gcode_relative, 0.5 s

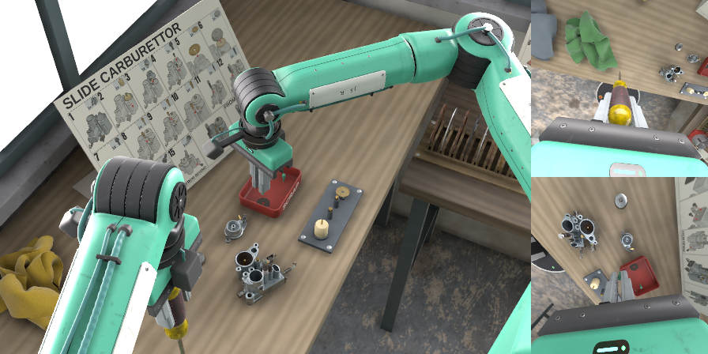R 621 -168 136, 0 0 -100, 99 -15 0, 7. L 483 180 333, -5 -1 -100, 24 -97 0, 31. Base. Camera 139 433 1053, 40 -51 -76, -79 -61 -1

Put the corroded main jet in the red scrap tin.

T1 G91 G1 X50.2 Y-91.9 Z-8.2 A0.0 B0.0 C0.0 S0.0
T2 G91 G1 X-0.2 Y-0.4 Z0.1 A0.0 B0.0 C0.0 S0.0
